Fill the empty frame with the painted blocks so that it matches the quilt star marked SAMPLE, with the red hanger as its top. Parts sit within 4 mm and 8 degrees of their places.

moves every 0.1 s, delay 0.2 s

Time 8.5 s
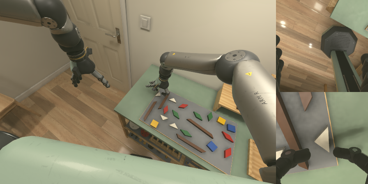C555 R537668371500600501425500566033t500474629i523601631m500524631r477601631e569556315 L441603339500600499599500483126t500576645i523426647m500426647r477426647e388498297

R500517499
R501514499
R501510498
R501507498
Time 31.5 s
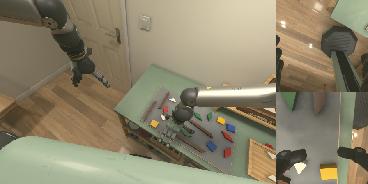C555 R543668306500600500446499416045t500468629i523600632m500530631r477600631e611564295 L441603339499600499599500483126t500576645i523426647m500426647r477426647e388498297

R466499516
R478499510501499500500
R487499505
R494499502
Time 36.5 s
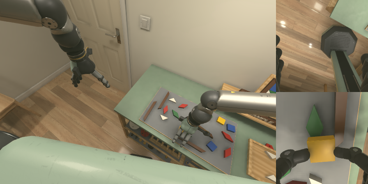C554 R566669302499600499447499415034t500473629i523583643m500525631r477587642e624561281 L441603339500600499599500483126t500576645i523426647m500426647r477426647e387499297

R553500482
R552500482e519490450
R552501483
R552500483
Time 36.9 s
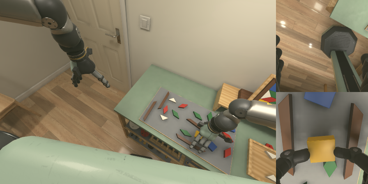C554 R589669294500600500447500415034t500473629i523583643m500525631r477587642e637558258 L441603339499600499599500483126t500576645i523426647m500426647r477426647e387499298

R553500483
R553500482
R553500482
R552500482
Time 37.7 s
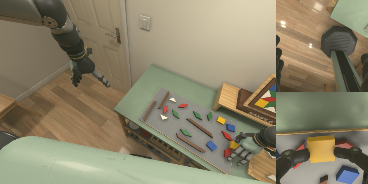C554 R635670280499600500447499415034t500473629i523583643m500525631r477587642e642554222 L441602339499600499599500483126t500576645i523426647m500426647r477426647e387498298

R551500483
R552500482
R552500482
R551500483
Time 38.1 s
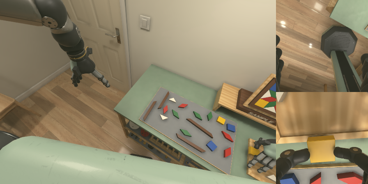C554 R657670272499600500447499415034t500473629i523583643m500525631r477587642e641553216 L441602339499600499599500483126t500576645i523426647m500426647r477426647e387498298

R551500483
R548499484
R541499486
R531499488
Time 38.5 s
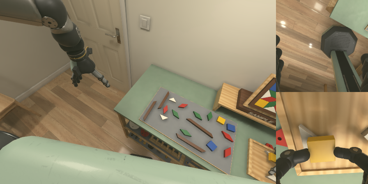C554 R680671265499600500447499415034t500473629i523583643m500525631r477587642e641554219 L441602339499600499599501483126t500576645i523426647m500426647r477426647e387498298

R519499492
R509499496
R503498498
hold
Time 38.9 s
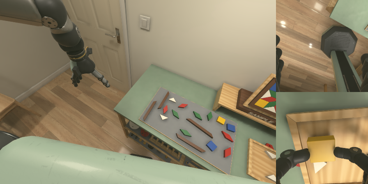C554 R692671261499600500447499415034t500473629i523583643m500525631r477587642e641556225 L441602339499600499599501483126t500576645i523426647m500426647r477426647e387498298

hold
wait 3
R497499500
hold
hold
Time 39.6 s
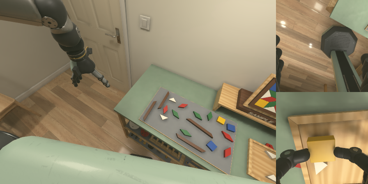C554 R692671261500600500447499415034t500473629i523583643m500525631r477587642e642556225 L441602339499600499599501483126t500576645i523426647m500426647r477426647e387498298

hold
R499502500500501501500
R499505500
R498507500
R498507499
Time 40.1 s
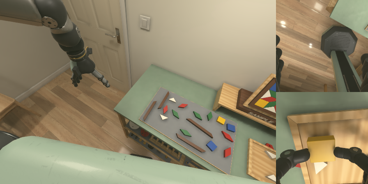C554 R692671261499600500446499416034t500473629i523583643m500525631r477587642e642556226 L441602339499600499599501483126t500576645i523426647m500426647r477426647e387498298

R499506499
R499505499500500500500
R499504499
hold
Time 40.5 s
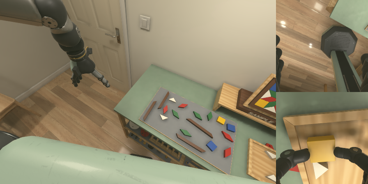C554 R692675261499600500446499416034t500473629i523583643m500525631r477587642e642557228 L441602339499600499599501483126t500576645i523426647m500426647r477426647e387498298

hold
hold
R499500500t500502499m500497499r500502498
Rt500499500m500499500r500501500
Rm500501500
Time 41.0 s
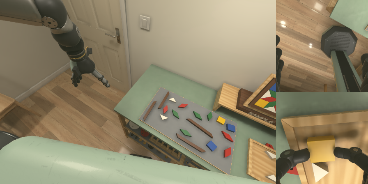C554 R692676261498600499446499416034t500473629i523583643m500525631r477587642e642558229 L441602339499600499599501483126t500576645i523426647m500426647r477426647e387498298

Rt500499500
Rt500498500i500503499m500503500r500503498
Ri500510494r500509494
R499494499i500514491r500510493
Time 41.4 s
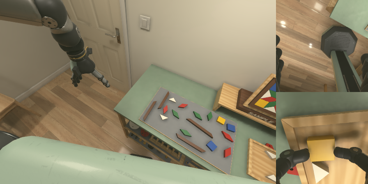C554 R692677262498600499446499416035t500472629i523583643m500525631r477587642e641558229 L441602339499600499599501483126t500576645i523426647m500426647r477426647e387498298

R498489499500501500500i500513491r500508494
R495486502500504500500i500510493r500506495
R491485507500508500500i500506495r500504496
R482485514500515500500i500504497
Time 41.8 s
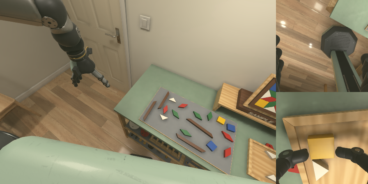C554 R692675262498600499445499416039t500471629i523595635m500528631r477596635e642557228 L441602339499600499599501483126t500576645i523426647m500426647r477426647e387498298

R475488521500521500500r500504497
R467491528500525500500i500504497
R462493533500527500500i500503498
R460496534500527500500i500501499r500504496
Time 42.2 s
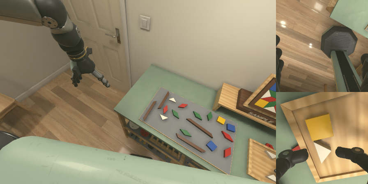C554 R685669268499600500429499429040t500470629i523600631m500528631r477596635e642555224 L441602339499600499599501483126t500576645i523426647m500426647r477426647e387498298

R460499534500527500500r500504496e502498514
R459499534500528501500
R460498535501527501500i500501499
R459500533500527500500i500502498
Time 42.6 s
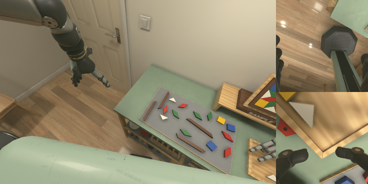C554 R669668282499600500407499462040t500470629i523602630m500528631r477599633e642554227 L441602339499600499599501483126t500576645i523426647m500426647r477426647e387498298

R459499535500528500500
R459499534500528500500
R459499534500527500500
R460499534500527501500
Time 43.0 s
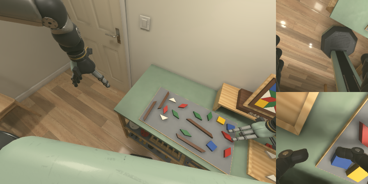C554 R652668297500600500400500502040t500470629i523601631m500528631r477598633e642555236 L441602339499600499599501483126t500576645i523426647m500426647r477426647e387498298

R460499534500527501500e492503537
R460499534500527500500
R461499533500527500500
R465500528500526501500
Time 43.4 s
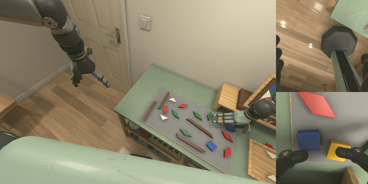C554 R635669312500600500409500541040t500470629i523601631m500528631r477598633e639558249 L441603339499600499599501483126t500576645i523426647m500426647r477426647e387499298

R471499525500525501500
R481499516500519500500
R488499509500511500500
R495499503500505500500
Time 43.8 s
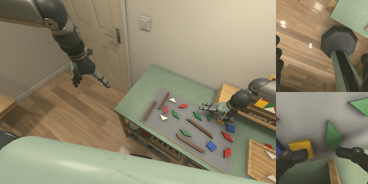C555 R621669325500600500432500573040t500470629i523601631m500528631r477598633e635561262 L441603339499600499599500483126t500576645i523426647m500426647r477426647e387499298

hold
hold
R499499499
hold
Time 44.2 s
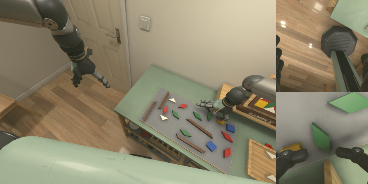C554 R618669328500600500440500580040t500470629i523601631m500528631r477598633e633562265 L441603339499600499599500483126t500576645i523426647m500426647r477426647e387499298

R499502499t500504500i500502498m500497500
R498509499t500503500i500501499m500496499r500503497
R498514499t500501500i500502498m500499500r500504496
R499515500501499500500i500502498m500499500
R500512500t500502499i500501499m500496498r500503497e497502507
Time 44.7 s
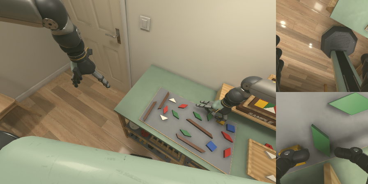C554 R617672328500600500439500580035t500473629i523600631m500525630r477598633e633563266 L441603339499600499599500483126t500576645i523426647m500426647r477426647e387499298

R499509499t500502500i500502498m500499500r500505496e497503507
R499504499i500502498m500497499r500504496
Ri500504496m500501501
Rr500504496
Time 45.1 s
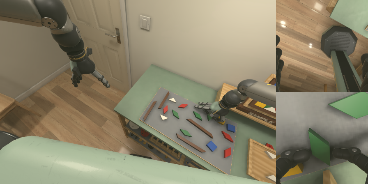C555 R617676328500600500439500579032t500474629i523599632m500523630r477599633e632564267 L441602339499600499599500483126t500576645i523426647m500426647r477426647e387499297

Ri500503498r500502498
hold
Rt500503500i500503497m500497500r500504496
Rt500505500i500502498m500495500
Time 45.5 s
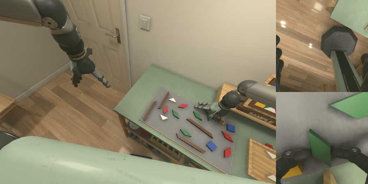C554 R617677328500600500439500579032t500474629i523600631m500524630r477598633e632564267 L441603339499600499599500483126t500576645i523426647m500426647r477426647e387498297

Rt500505500
Rt500504500m500495500
Rt500503500m500495500
Rt500499499m500499499
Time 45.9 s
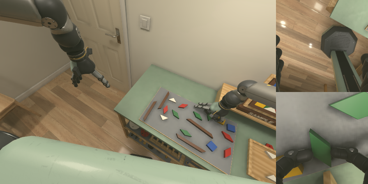C554 R617677328500600500439500579023t500478629i523602629m500519631r477597634e632564267 L441603339499600499599500483126t500576645i523426647m500426647r477426647e387498297

Rt500501498i500496503m500496497r500503497
Ri500494505m500495497r500499500
R499497500t500503498i500494505m500495498r500497502
R499493499i500494505r500497502
R499488499i500494505m500495499
